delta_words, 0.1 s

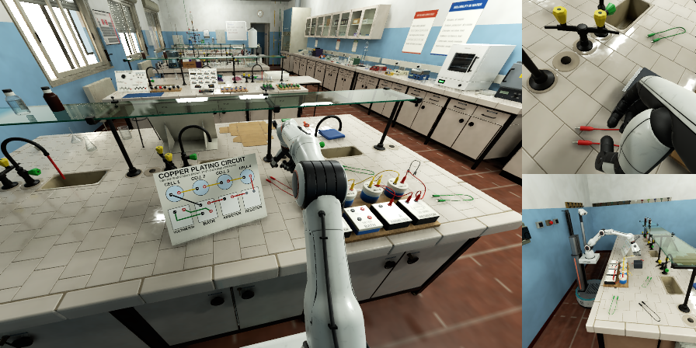R 91 579 860, -48 86 19, 82 36 45, 6, tips 24 47 155, 25 87 157, 9 61 105, -14 58 94, -30 56 85. Base. Camera 1599, 0 59 81, 100 0 0

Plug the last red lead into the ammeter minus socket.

R left 18 down 39 away 15 tipaway 3 ccw 9 tipright 7 open 1t500500499i500500500m500500500r500500500l501500499 B500500500
